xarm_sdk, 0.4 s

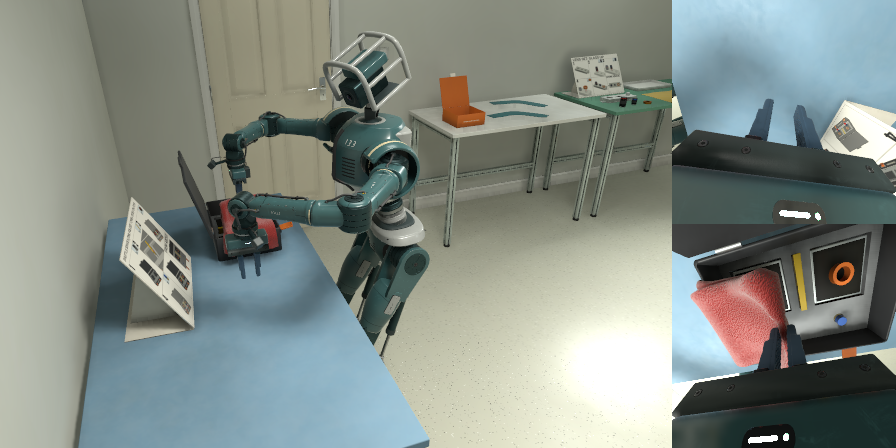R 460 -196 180, 1 1 -100, 0 -100 -1, 10. L 513 301 167, 0 1 -100, 100 -2 0, 30. Base. Camera 657 1550 945, -27 -85 -46, -95 32 -3
right.set_servo_cartesian([460.1, -195.9, 180.5, -179.7, -0.4, -0.1])
right.set_gripper_position(77)
left.set_servo_cartesian([512.6, 301.1, 167.0, 179.9, -0.4, 89.1])
left.set_gripper_position(233)
base.move(0.0, 0.0, 0.0)

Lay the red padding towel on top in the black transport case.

right.set_servo_cartesian([460.5, -249.6, 133.6, -179.9, -0.4, -0.1])
right.set_gripper_position(41)
left.set_servo_cartesian([512.8, 300.9, 167.0, 179.9, -0.5, 89.1])
base.move(0.0, 0.2, 0.0)
